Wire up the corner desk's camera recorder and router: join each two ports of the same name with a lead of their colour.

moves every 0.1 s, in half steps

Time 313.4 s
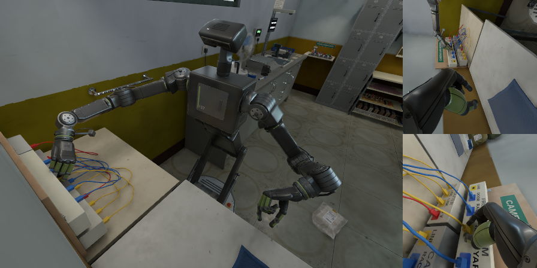C537 R379651364470581450571484431009t513530624i517564626m507544564r490542556l478541551e410613469 L565642324466573441587500451013t516472625i515434626m506456574r490459566l479461559e626642396

R523472558502506499500i499503499m500498507r500498507l501498506
R515470575502514501500i499499500m500500506r500499504l500499503
R495484578502524501500m500500502l501498503
R475500573503532503500m500500502r500500502l501499503
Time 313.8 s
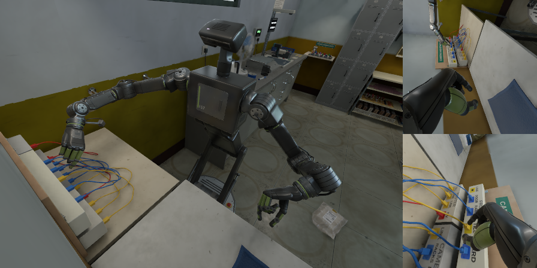C537 R380646379464582455563486424013t515527624i515567625m507543572r490540562l478539556e407610488 L565642325466573441587500451013t516472625i515434626m506456574r490459566l479461559e626642396

R465508568503534503500t500500501m500500502
R462508565503536503500r500500502e500470560
R463508567505536503500r500500502e503470555
R463506567503536503500m499501501l500501501
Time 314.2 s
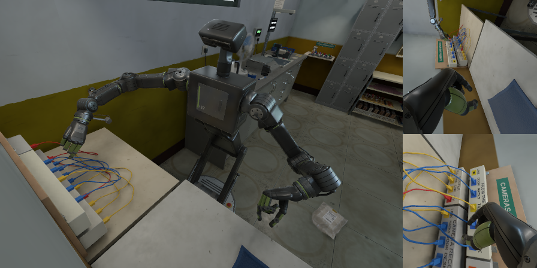C537 R371648394451581469541490409013t515527625i515567625m507543574r491540565l479538559e407604501 L565642324466573441587500451013t516472625i515434626m506456574r490459566l479461559e626642396

R463508567504536505500
R463508567505538505500
R460508565505538503500
R460506565503536503500
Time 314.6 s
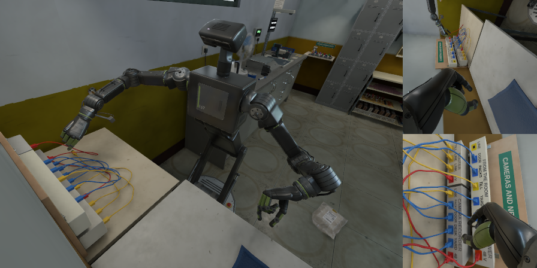C537 R362651409442580487514494401013t515527625i515567625m506543574r491540566l479539559e409601510 L565642324466573441587500451013t516472625i515434626m506456574r490459566l479461559e626642396

R460506565504536505500
R460508565505538505500
R460508565505538505500
R458506566504536505500
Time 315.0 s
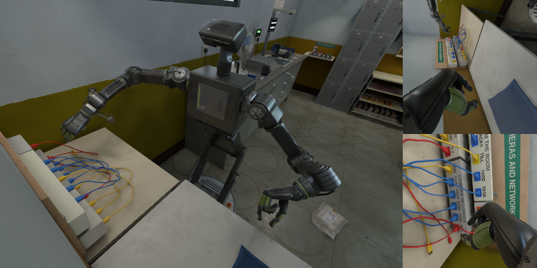C537 R352653424438578506486497401013t515527625i515567625m506543574r491540566l479539559e410600515 L565642325466573441587500451013t516472625i515434626m506456574r490459566l479461559e626642396

R458508566504536505500
R458510566504538505500
R458514559504536505500
R459524553505536503500
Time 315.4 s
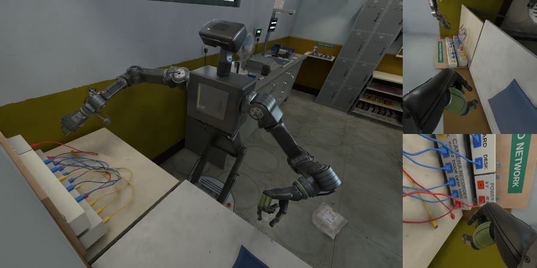C537 R343655439440576526459499409013t515527625i515567625m506543574r491540566l479539559e411600517 L565642325466573441587500451013t516472625i515434626m506456574r490459566l479461559e626642396

R462552534505532503500
R464578512503526503500
R474590489503518503500
R483588476503510503500
